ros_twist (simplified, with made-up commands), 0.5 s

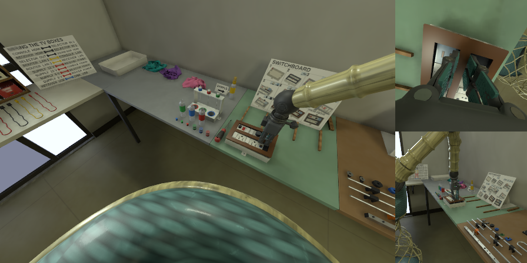R 592 -175 71, 2 -5 -100, -97 24 -3, 19. Base. Camera 123 23 603, 60 20 -77, 31 -95 0

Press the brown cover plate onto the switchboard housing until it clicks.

twist: {linear: {x: 0.001, y: -0.002, z: -0.011}, angular: {x: 0.04, y: 0.04, z: 0.00}}
gripper: {position: 0.000}
cmd_vel: {linear: {x: 0.000, y: 0.000}, angular: {z: 0.000}}
